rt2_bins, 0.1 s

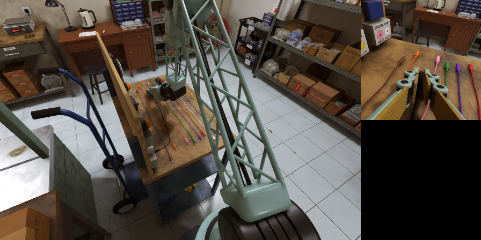R 993 -74 877, 85 18 -50, 21 -98 0, 10. Camera 53 173 1585, 61 -31 -73, -46 -89 0

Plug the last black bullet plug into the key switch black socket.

0 116 128 139 128 128 135 255
